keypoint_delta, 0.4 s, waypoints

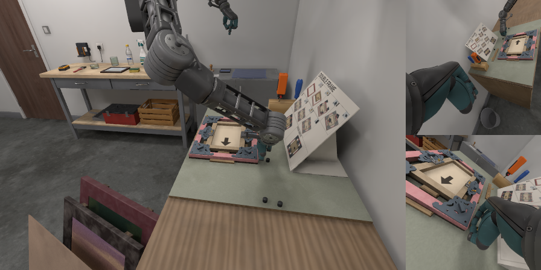R 201 511 659, 0 100 0, 21 0 98, 0, tips 18 36 105, 20 50 107, 7 45 65, -10 42 58. L 160 145 1463, 0 100 0, -62 0 78, 0, tips 21 -44 80, 17 -48 125, 6 -44 75, -10 -40 66. Base. Camera 1392, -2 52 86, 100 5 0

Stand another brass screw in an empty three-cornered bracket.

R437487451498501495502501503t500503499i500497498m500500500r500500500 L500500500t500499500i500501500m500500501r501500501 B500500500
